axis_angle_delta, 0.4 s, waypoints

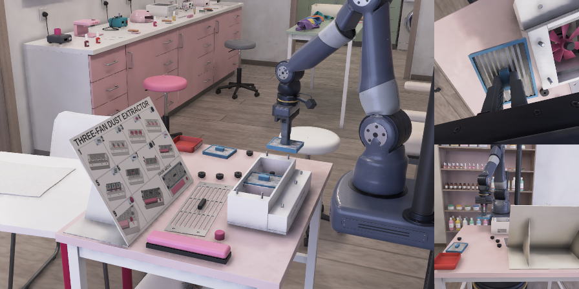R 362 -113 129, 0 -1 -100, 7 100 -1, 13. Base. Camera -3 1469 718, 33 -87 -35, -93 -36 2

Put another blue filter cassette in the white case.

position: 0.4 6.8 4.1; rotation: 0.02 0.02 1.00 2.5; gripper: 0.7
base: 0.0 0.0 0.0
